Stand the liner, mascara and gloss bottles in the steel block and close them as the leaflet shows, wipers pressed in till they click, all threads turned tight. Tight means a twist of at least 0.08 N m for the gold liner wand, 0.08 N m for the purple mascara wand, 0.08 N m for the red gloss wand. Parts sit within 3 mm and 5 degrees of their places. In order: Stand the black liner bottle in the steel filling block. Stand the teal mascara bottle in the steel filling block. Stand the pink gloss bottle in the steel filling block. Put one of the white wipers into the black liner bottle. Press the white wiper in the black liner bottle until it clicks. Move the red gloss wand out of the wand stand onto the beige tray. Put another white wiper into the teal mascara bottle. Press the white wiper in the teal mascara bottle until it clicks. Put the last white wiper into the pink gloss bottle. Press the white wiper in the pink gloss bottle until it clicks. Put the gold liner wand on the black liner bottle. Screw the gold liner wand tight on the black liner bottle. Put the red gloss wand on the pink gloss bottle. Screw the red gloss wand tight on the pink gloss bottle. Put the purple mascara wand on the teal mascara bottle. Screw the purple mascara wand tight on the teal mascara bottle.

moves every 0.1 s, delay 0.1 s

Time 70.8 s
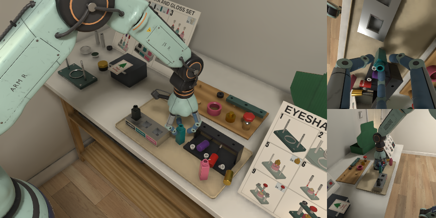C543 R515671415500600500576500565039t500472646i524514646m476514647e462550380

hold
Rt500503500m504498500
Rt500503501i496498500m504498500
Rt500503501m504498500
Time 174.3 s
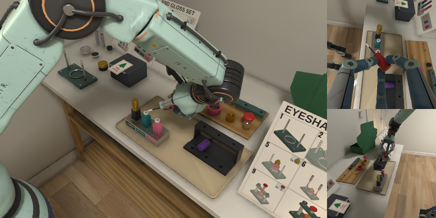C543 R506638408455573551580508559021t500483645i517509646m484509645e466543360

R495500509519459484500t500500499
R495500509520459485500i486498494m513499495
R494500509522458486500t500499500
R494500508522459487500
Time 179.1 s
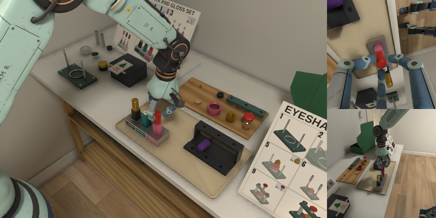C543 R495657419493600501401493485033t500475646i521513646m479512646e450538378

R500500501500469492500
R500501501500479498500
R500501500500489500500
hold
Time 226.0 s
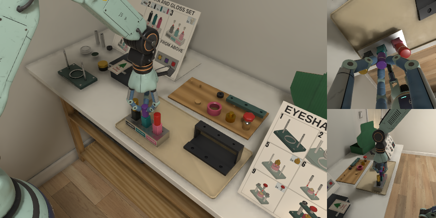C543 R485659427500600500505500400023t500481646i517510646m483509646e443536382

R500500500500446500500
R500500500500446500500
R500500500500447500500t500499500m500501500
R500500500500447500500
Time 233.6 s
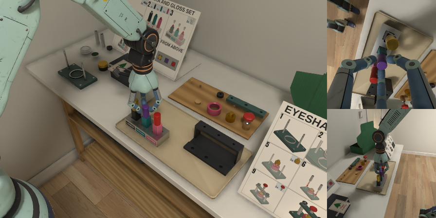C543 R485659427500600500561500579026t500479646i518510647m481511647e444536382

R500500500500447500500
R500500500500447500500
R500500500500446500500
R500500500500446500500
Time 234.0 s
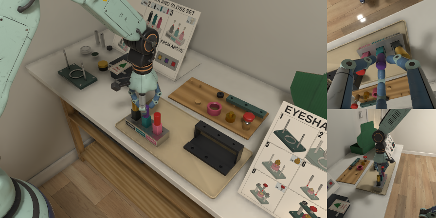C543 R485659427500600500485500599026t500479646i518510647m481511647e444536382

R500500500500447500500
R500500500500447500500
R500500500500447500500
R500500500500447500500
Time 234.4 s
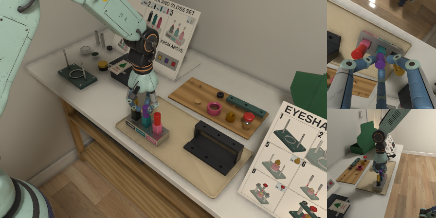C543 R485659427500600500418500557027t500479646i518510647m481511647e444536382

R500500500500446500500
R500500500500449500500
R500500500500470500500
R500500500500490500500
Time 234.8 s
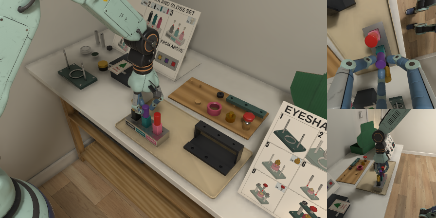C543 R485659428500600500400500494027t500479646i518510647m481511647e444536382

hold
hold
R500500500500506500500t500504500i496498500m504498500
R500500500500514500500
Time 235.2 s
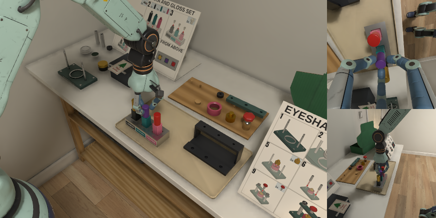C543 R485659428500600500400500496025t500479646i518510647m482510647e444536382

R500500500500530500500t500504500i496498500m504498500
R500500500500545500500t500499500i499500500m505497500
R500501500500552500500t500503498i495498497m505497497
R500501500500553500500t500508496i490495494m509494494
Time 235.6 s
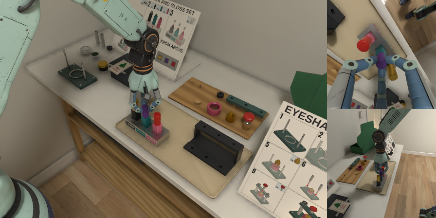C543 R485659428500600500415500552020t500480647i516509647m486509647e444536382

R500500500500554500500t500513495i486492493m511492493
R500500500500553500500t500512495m510492494
R500500500500553500500
R500500500500554500500
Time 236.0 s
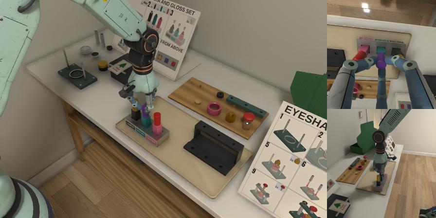C543 R485659428500600500479500598018t500482646i514508646m487509646e444536382

R500500500500554500500
R500500500500554501500
R500500500500552501500
R500500500500553500500
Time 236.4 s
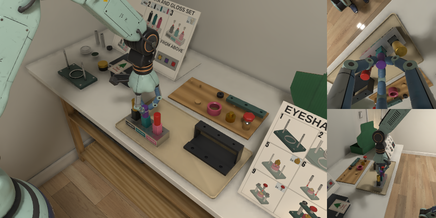C543 R485659428500600500557500582018t500482646i514508646m487509646e444537382

R500500500500553500500
R500500500500554500500i488492493m509491494
R500500500500554500500
R500500500500554500500
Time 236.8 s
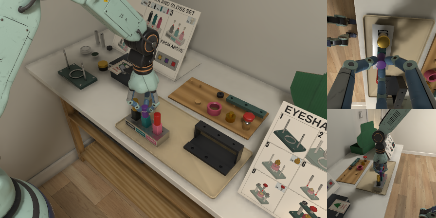C543 R485660428500600500599500516017t500482646i514508646m486508646e444537382

R500500500500553501500
R500500500500551501500
R500500499500543500500
R499500500500535500500
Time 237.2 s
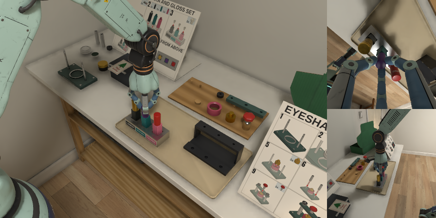C543 R485660427500600500584500446017t500482646i514507646m487509646e444537382

R499500500500531500500
R500500500500528500500m507489495
R500500500500522500500
R500500500500492500500
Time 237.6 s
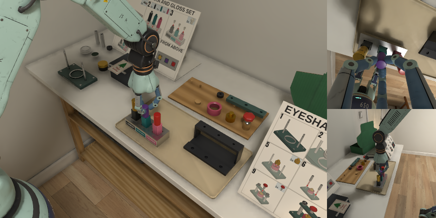C543 R485660427500600501556501417018t500482646i516506646m488509645e444536382

hold
hold
hold
hold
R500500500500503500500
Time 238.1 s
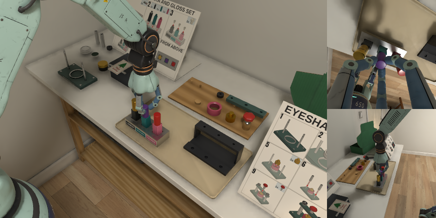C543 R485660427500600501567500425018t500482646i515507646m487508646e444536382

R500500500500506500500m506489495
R499500500500505500500
hold
hold
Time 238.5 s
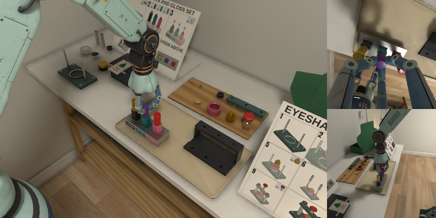C543 R485660427500600501562500422018t500482646i515507646m487508646e444536382

Rt500509496i490496495m506493496
Rt500503499i497498499m502497499
Rt500499500i501500500m499500500
Rt500497500i502501500m497501500
Rt500495500i504503500m495502500
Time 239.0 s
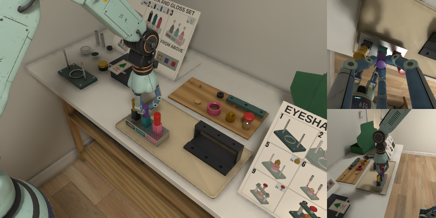C543 R485660427500600501562500422021t500480647i517507646m486510646e444536382

Rt500488500i510508500m487506500
Rt500491500
R501499500i506505501m492504501
hold
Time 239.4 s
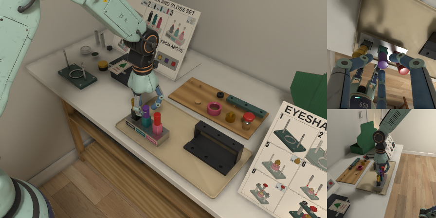C543 R485660427500600501562500422044t500470647i526515646m475515646e444536382

R500500500i500501500
R500500500
R500497500
R500492500
R498482498
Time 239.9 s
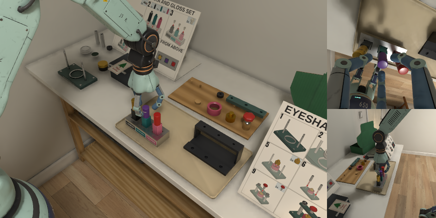C543 R485659427500600501562500422045t500469647i526515647m474516647e443536381

R495473495
R488467488
R482464481
R479462477
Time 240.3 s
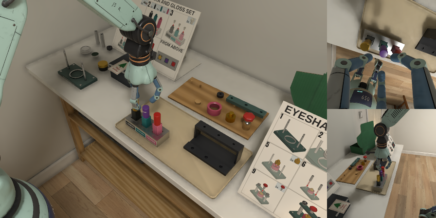C543 R481646424500600501562500422045t500469647i526515647m474516647e435527372

R480466478
R485474484
R490483490
R496493495
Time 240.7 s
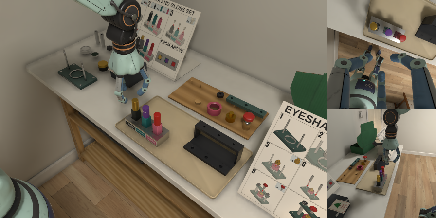C543 R474633415501600501562500422045t500469647i526515647m474516647e426520362

hold
hold
hold
hold
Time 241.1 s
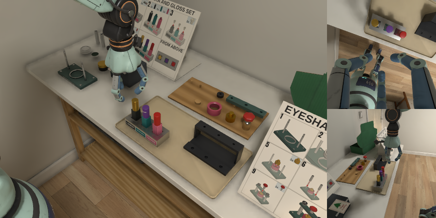C543 R473632415500600501562500422045t500469647i526515647m474516647e426520362

hold
hold
hold
hold
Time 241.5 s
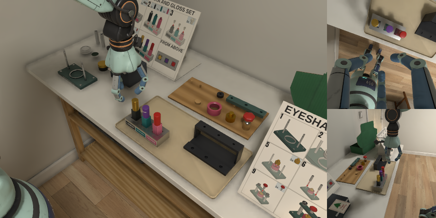C543 R473632415500600501562500422045t500469647i526515647m474516647e426520362

hold
hold
hold
hold
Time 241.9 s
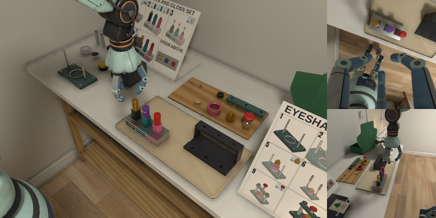C543 R473632415500600501562500422045t500469647i526515647m474516647e426520362

done
